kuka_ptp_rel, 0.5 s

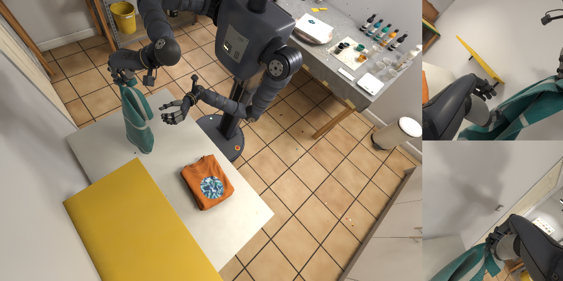R joints 109 2 -95 75 54 -115 105, 623 -40 522, 25 -27 -93, 63 -68 37, 0, tips 14 37 125, 22 52 126, 5 52 127, -13 47 122, -28 49 110. L joints 2 2 -47 109 -86 -64 154, 516 28 335, 94 -34 1, -33 -92 -20, 30, tips 15 -25 124, 21 -70 125, 4 -71 125, -12 -72 122, -28 -74 109. Torso joints 826. Base. Camera 731 473 1040, -37 -27 -89, -77 62 13

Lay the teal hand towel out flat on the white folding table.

R: PTP_REL {A1 -0.03, A2 -0.17, A3 -0.04, A4 -0.30, A5 -0.03, A6 0.09, A7 -0.12}
L: PTP_REL {A1 7.83, A2 -2.49, A3 0.05, A4 -9.57, A5 0.17, A6 -2.28, A7 4.54}
L: GRIP(33.1)
L: SET_middle({middle_x 0.0, middle_y 0.0, middle_z -1.0})
